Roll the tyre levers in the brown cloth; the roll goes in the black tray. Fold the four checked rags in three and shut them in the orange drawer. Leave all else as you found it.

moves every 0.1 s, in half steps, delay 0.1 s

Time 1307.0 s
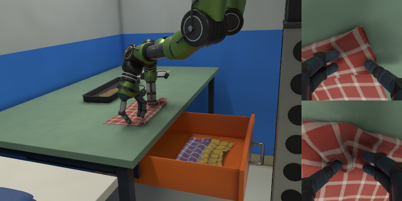C516 R496590571500598479500479402031t500476645i512525647m488525647e577506551 L478589520513598513429518432041t500529645i512471646m488471647e536505461

Lt500503500
Rt500493502
Rt500492502 Lt500503501
hold
Rt500491502
R505502507
R506502513t500491502
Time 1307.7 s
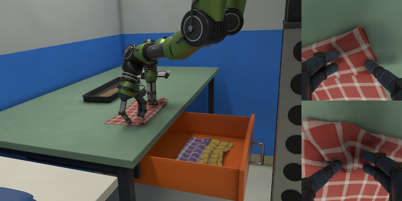C516 R496590571500598479500479402032t500476645i512525647m488525647e577506551 L478589520513598513429518432042t500530645i512471646m488471647e536505461

R507504517t500491502
R508504518 Lt500503501
R508504518
R508504518t500491501
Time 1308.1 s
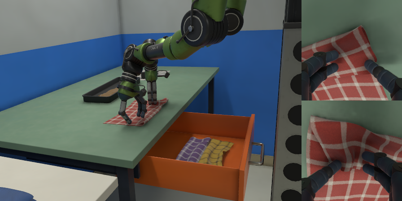C516 R496589574500598479500479402033t500475646i512525647m488525647e577506551 L478589520513598513429518432042t500529645i512471646m488471647e536505461

R508504518
R508504518 Lt500504500
R508504518
R508504518
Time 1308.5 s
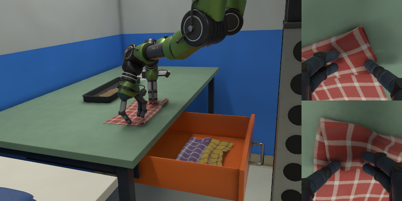C516 R497589577500598479500479402035t500473645i512525647m488525647e577506552 L478589520513598513429518432042t500530645i512471646m488471647e536505461

R509504520t500493502 Lt500504501
R508506518
R506506515
hold
